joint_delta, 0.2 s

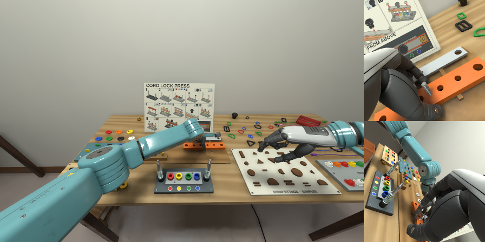R joints 38 88 -21 118 133 -51 -52, 441 -270 202, 15 35 -93, 37 85 38, 26, tips 15 19 124, 15 75 125, 6 44 74. L joints 82 -4 -78 58 38 -59 75, 643 -114 34, 0 -31 -95, -100 -1 1, 29, tips 15 -16 125, 15 -77 126, 6 -44 74. Torso joints 210. Base. Head 0 35. Camera 198 0 500, 81 0 -58, 0 -100 0

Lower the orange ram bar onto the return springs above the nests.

R500501501500501500500500t500499500i500500500m500500499 L505500481495510512510494t500496500i500505500m500500500 T499 B500500500 E500501
